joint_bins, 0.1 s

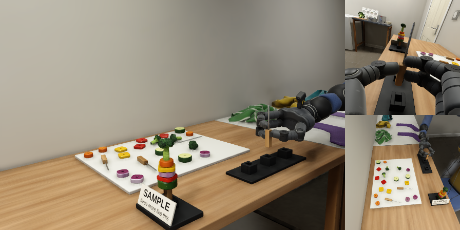R joints -27 80 -2 137 -6 21 139, 516 -199 106, 36 92 -11, 93 -35 14, 7, tips 0 -17 159, 15 12 159, -15 13 160. Torso joints 627. Camera 291 642 349, 53 -82 -21, -85 -53 -4

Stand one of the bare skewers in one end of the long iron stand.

137 123 123 128 122 126 127 0 128 128 128 128 128 128 128 128 128 129
